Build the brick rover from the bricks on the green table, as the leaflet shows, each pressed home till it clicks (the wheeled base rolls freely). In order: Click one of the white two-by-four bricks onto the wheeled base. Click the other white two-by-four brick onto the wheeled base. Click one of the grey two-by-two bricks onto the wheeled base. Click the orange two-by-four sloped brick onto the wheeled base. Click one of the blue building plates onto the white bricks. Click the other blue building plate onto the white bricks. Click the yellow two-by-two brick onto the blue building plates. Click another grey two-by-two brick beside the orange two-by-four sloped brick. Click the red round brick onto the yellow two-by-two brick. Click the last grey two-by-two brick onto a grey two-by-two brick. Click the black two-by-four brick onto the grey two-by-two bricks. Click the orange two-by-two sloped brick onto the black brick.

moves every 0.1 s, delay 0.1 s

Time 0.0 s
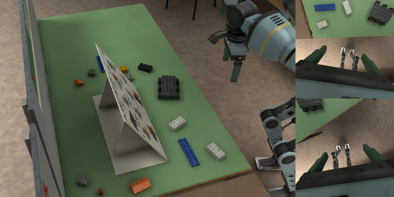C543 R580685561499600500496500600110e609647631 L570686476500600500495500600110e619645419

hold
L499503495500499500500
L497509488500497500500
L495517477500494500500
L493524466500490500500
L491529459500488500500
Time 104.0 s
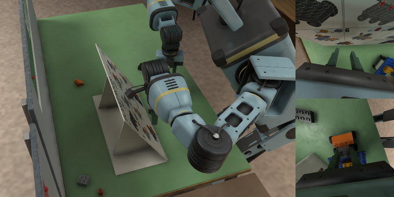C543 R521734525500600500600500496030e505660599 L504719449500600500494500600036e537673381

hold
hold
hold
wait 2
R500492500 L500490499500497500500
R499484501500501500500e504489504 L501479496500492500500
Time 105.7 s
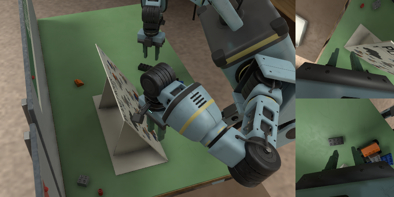C543 R500728556500600500592499462041e523662628 L499695405500600501428499570036e561669368

R490504514500504501500 L452498476499480500500
R493503509501503501500 L448505481499481500500
L449514484499481500500
L452522485499480501500e470501516
L458532487499480501500e475505514
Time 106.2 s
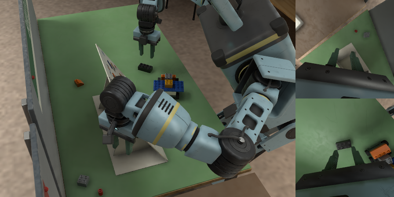C543 R498729559500600500591500458041e525664631 L473701395501600501408500538036e545668376

L464540489499481501500e479509512
L472547492499481501500e485515509
L478551494500481501500e487517507
R500500500 L485551497500482501500
L490548499499483501500
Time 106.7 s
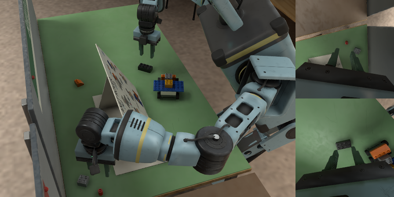C543 R498729559500600500591500458041e525664631 L462724392501600501400501507036e537675380

L494541500499486500500
L497534500500488500500
L498523500500492501500
L499515500500495501500
L500508501
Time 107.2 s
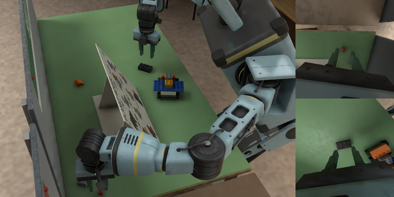C543 R498729559499600500591501458041e525664631 L460740391500600500401500486036e536682381

hold
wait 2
L500501501
L500502503
L501505504
L501508503
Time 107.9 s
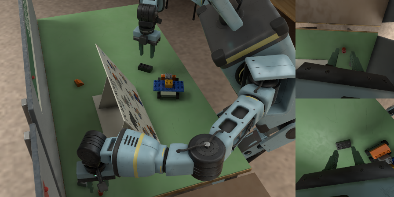C543 R498729559500600500591500458041e525664631 L460742393500600500401500487036e536683381

L501510501
L500511501
L500509501
L500506500
L500503500
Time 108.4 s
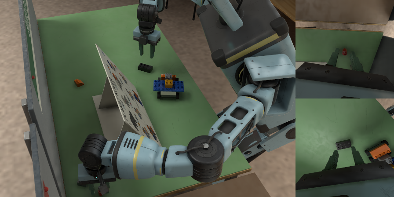C543 R498729559500600500591500458041e525664631 L460746393500600500401500487036e536684381

L500502500
L500501500500500500464
hold
hold
hold
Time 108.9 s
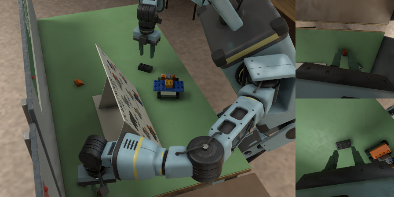C543 R498729559500600500591501458041e525664631 L460747393500600500401500487015e536685381

hold
hold
L500490500500499500500
L500478500
L502463501500497500500
L504453502500496500500
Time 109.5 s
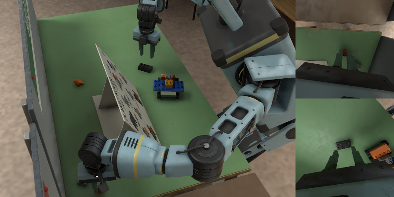C543 R498729559500600500591500458041e525664631 L461741393500600500401500485014e536681381

L508448503500495500500e505477496
L513448504500495499500
L520450507501495499500
L527456510501495499500
L535463513500495499500
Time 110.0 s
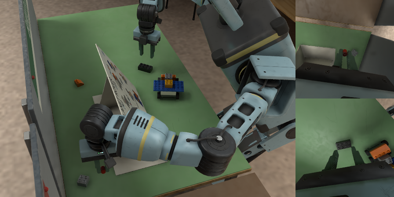C543 R498729559500600500591500458041e525663631 L470711396500600500403500475014e542671377

L541472515500495499500
L547482517501495499500
L550492519501495499500
L550500520501495499500
L550505522501495499500e530502489
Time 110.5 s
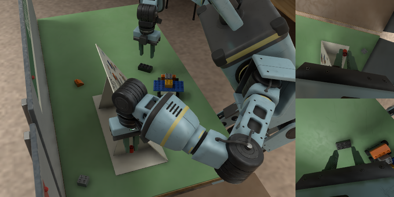C543 R498729559500600500591500458041e525663631 L492702404499600500406499467014e558671369

L544509530501495499500
L537511539501494499500
L530512545501495499500
L526512548500495499500
L522511550501495499500e477493510
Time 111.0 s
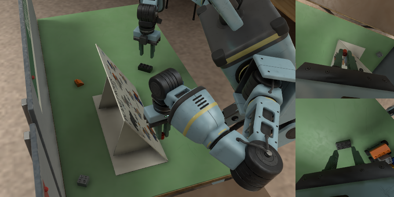C543 R498729559500600500591500458041e525663631 L513707423499600500409499458014e560671368

Re500498499 L519511552501495499500
L515510552501495499500
L512509553501495499500
L510509553500495499500
L508509554500495499500
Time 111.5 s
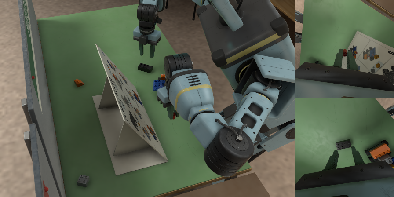C543 R498729559500600500591501458041e525663631 L522712451500600500414500449014e539666380

L506509555501495500500
L503508554501495500500e458490548
L501507554500495500500
L500507554500495500500
L499507554501495500500
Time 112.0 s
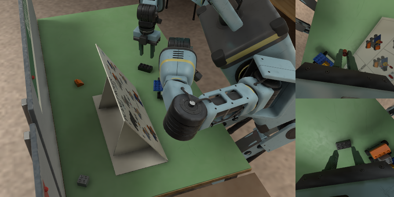C543 R498729559500600500591501458041e525663631 L524716481500600499419500441014e516661408

L498507552501495500500
L497506548501495500500e484496548
L496506543501496501500e489497545
L496508533500497501500
L498510522500498500500
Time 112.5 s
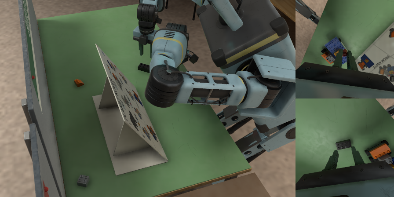C543 R498729559500600500591501458041e525663631 L523720508500600500425500434014e508661434

L498510511501498500500
L499509504
L500505500
hold
hold
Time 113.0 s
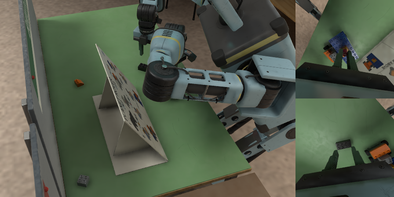C543 R498729559500600500591501458041e525663631 L523724511500600500426500433014e507663436

L499501498
L498502498
L499505499
L500507499
L500506500
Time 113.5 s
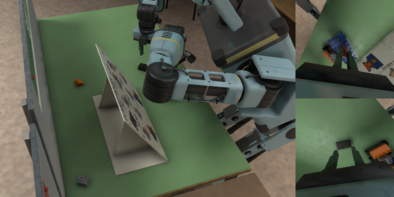C543 R498729559500600500591500458041e525663631 L522726511500600500426500433014e507664436

L500504500
hold
hold
hold
L500500500
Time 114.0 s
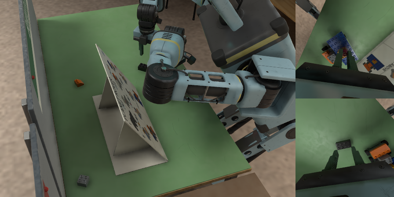C543 R498729559499600500591501458041e525663631 L522726511500600501426500433014e507665436

L500497500
L500496501
hold
L500501500
L500503500
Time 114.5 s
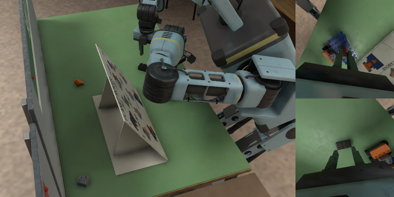C543 R498729559500600500591500458041e525663631 L522726511500600500426500433014e507664436

L500503500
L500503500
hold
hold
hold
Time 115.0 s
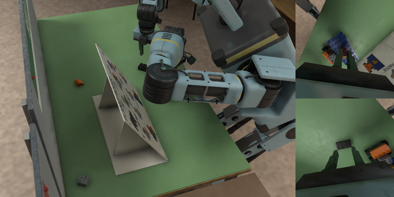C543 R498729559500600500591501458041e525663631 L522727511500600500426500433014e507665436

L500502500
L500503500
L499504499
L500505499
L500506500
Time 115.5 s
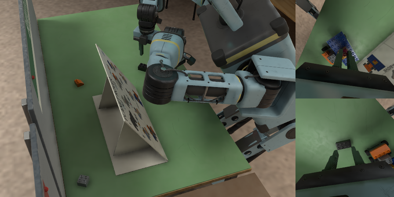C543 R498729559499600500591501458041e525663631 L522727511500600501426500433014e507666436

L500507500
L500508499
L500507499
L500504499
L500501499
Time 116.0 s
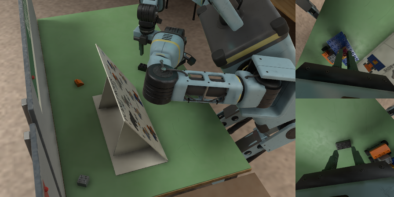C543 R498729559499600500591501458041e525663631 L522727511500600501426500433014e507666436

hold
L500500500
hold
hold
hold
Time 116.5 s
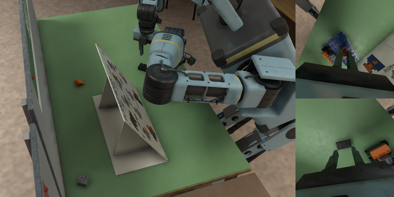C543 R498729559500600500591500458041e525663631 L522727511500600500426500433014e507666436

L500500500500500500511
hold
hold
hold
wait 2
L500490500
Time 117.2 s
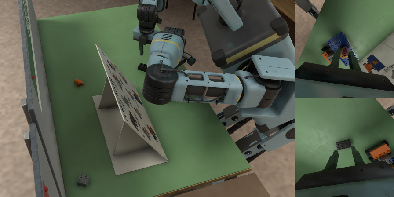C543 R498729559500600500591501458041e525663631 L522727511500600500426500433025e507666436

L499478500
L498464499501498501500
L497455496502496502525e508473490
L494451493502496503500e510471486
L491449489502496503500e512473484
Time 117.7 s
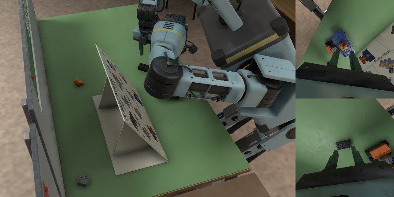C543 R498729559500600500591500458041e525663631 L521707509497600503429500429045e510654432

L488451484502496502500
L484455478503496502500
L480459473503495503500
L478464469502495503500
L475468465502496503500
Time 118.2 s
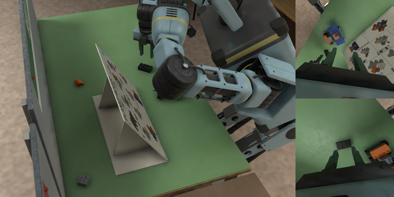C543 R498729559499600500591500458041e525663631 L511683496492599508436501424050e517646418

L473473463502496503500
L472478461501496503500
L471482459501495503500
L470486457502495503500e516505472
L470489457502496503500e516504475
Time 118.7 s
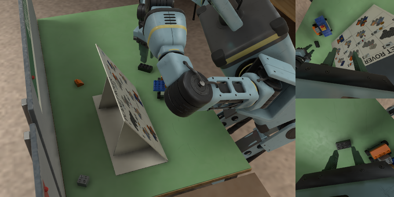C543 R498729559499600500591500458041e525663631 L496672474486598511442501418050e525648402

L469491456502496504500
L469494456502496504500
L469497456501495503500
L469499457501495503500
L469502457501496504500
